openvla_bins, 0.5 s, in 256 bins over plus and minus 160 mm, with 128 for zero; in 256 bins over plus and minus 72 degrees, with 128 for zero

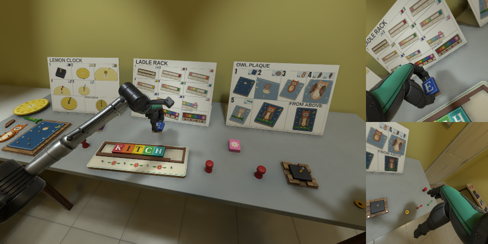R 480 47 275, 2 78 63, 84 -35 41, 96, tips 15 -12 123, 21 106 124, 4 106 125, -13 107 122, -28 104 102. L -105 12 630, 3 77 63, -18 63 -76, 40, tips 15 -19 124, 24 -73 125, 6 -73 125, -10 -40 58, -21 -40 53. Base. Head 11 32. Camera 494, -3 -77 -63

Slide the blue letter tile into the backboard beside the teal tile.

128 128 128 128 128 128 255 128 128 128 128 128 128 128 128 128 128 128 128 128 128 128 178 174 83 128 125 125 66 128 128 128 128 128 128 128 128 128 127 127 127 128 127 127 128 128 128 128 128
